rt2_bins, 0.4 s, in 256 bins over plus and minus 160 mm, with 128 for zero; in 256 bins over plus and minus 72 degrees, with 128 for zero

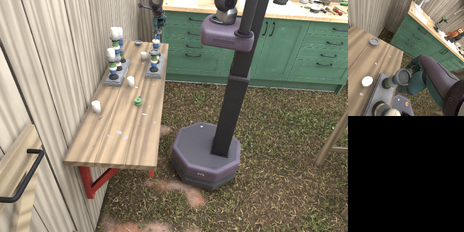R 473 -167 1012, 1 0 -100, 3 -100 0, 34, tips 16 12 124, 15 78 125, 6 45 63, -10 43 56, -22 41 51. Base. Camera -3 1367 1625, 16 -75 -64, -97 -25 6

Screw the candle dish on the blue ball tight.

0 128 128 128 128 128 43 203 128 128 128 128 128 128 128 128 128 128 128 128 128 128 128 128 128 128
